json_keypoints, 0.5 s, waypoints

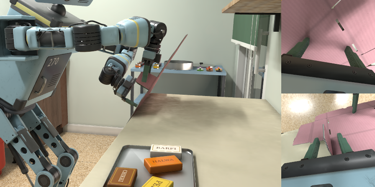R 565 -107 956, -18 2 -98, 0 100 2, 50. L 522 64 831, 88 1 -48, 38 61 70, 100. Base. Camera 799 -1396 1168, -19 96 -21, 98 20 2
{"right": {"points": [586.8, -109.4, 1073.5, 565.1, -142.4, 954.9, 564.8, -72.4, 956.2]}, "left": {"points": [416.3, 62.6, 888.7, 544.0, 100.4, 872.9, 499.0, 27.4, 789.1]}, "base": [0.0, 0.0, 0.000]}

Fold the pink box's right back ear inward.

{"right": {"points": [580.8, -108.8, 1061.5, 559.1, -142.0, 943.0, 558.7, -72.0, 944.1]}, "left": {"points": [420.4, 63.5, 887.1, 548.1, 101.9, 871.7, 503.6, 28.6, 787.7]}, "base": [0.2, 0.1, 0.000]}
